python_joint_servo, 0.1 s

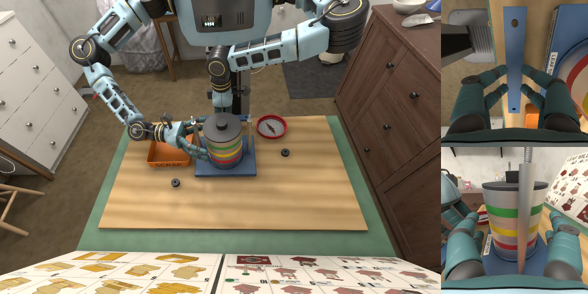R joints 58 55 -95 93 7 44 140, 462 -61 912, 14 99 -5, 99 -14 0, 112, tips 18 -65 131, 19 64 132, -19 64 131, -19 -64 131. L joints 89 15 -106 113 -98 75 98, 327 -14 864, 0 -1 -100, 100 -2 0, 19, tips 19 17 130, 19 -18 130, -19 -18 130, -19 17 130. Torso joints 688. Base. Camera 853 37 1404, -58 -9 -81, -3 100 -9
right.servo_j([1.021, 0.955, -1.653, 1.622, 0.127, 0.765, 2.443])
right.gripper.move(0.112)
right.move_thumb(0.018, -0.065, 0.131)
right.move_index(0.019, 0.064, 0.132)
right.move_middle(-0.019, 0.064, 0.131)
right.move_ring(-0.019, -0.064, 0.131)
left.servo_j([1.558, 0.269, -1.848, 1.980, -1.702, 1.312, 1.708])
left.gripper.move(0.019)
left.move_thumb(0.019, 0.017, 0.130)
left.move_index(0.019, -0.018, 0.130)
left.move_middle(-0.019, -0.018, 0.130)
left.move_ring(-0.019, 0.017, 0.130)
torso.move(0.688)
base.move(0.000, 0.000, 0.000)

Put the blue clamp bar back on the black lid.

right.servo_j([1.043, 1.103, -1.661, 1.640, 0.072, 0.880, 2.426])
right.move_thumb(0.019, -0.065, 0.131)
right.move_index(0.019, 0.065, 0.131)
right.move_middle(-0.019, 0.065, 0.131)
right.move_ring(-0.019, -0.065, 0.131)
left.servo_j([1.667, 0.301, -1.709, 2.027, -1.540, 1.427, 1.694])
left.gripper.move(0.004)
left.move_thumb(0.019, -0.007, 0.117)
left.move_index(0.019, 0.020, 0.106)
left.move_middle(-0.019, 0.021, 0.105)
left.move_ring(-0.019, -0.020, 0.106)
